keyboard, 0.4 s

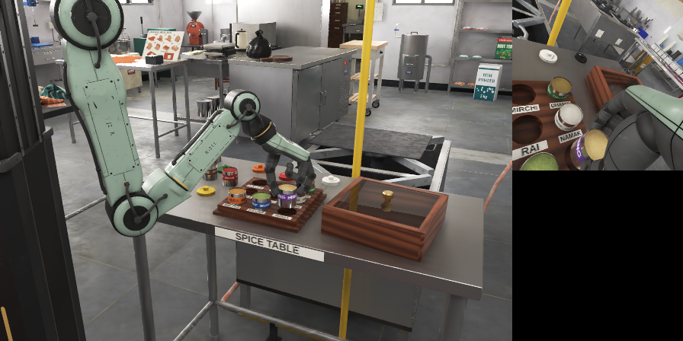R 81 461 1072, 0 100 0, 97 0 24, 42, tips 19 25 149, 31 86 150, 8 86 150, -14 51 67. Base. Camera 558, 0 36 93, 100 0 0

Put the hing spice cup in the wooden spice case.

> d1 f28 x15
